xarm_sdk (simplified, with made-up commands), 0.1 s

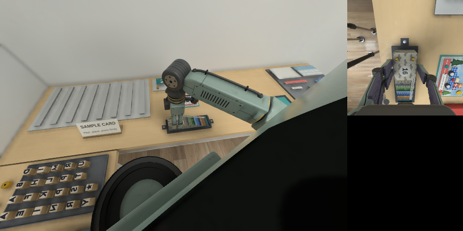R 457 -210 864, 0 -1 -100, 90 -43 1, 60. Base. Head -33 55. Camera 216 -39 1324, 47 -31 -82, -55 -83 0
arm.set_servo_cartesian([456.6, -210.1, 864.3, 179.7, 0.2, 64.6])
arm.set_gripper_position(425)
base.move(0.0, 0.0, 0.0)
head.move(-33.4, 55.4)

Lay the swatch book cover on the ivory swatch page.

arm.set_servo_cartesian([456.5, -210.1, 867.4, 179.7, 0.2, 64.6])
arm.set_gripper_position(495)
base.move(0.2, -0.1, 0.0)
